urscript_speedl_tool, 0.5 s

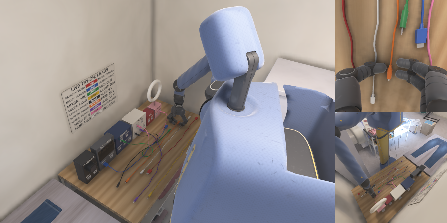R 124 1232 1429, 2 100 1, -89 1 46, 22, tips 0 -23 158, 15 21 159, -15 21 160. Base. Camera 1234, 3 61 79, 100 -4 0

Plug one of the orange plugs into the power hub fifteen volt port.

speedl(in_tool([0.001, -0.001, 0.008, 0.00, 0.00, 0.00]), a=5)
rq_move(232)
set_thumb([0.000, 0.012, -0.005])
set_index([0.000, -0.010, -0.003])
set_middle([0.000, -0.008, -0.003])
set_base([0.000, 0.000, 0.000])
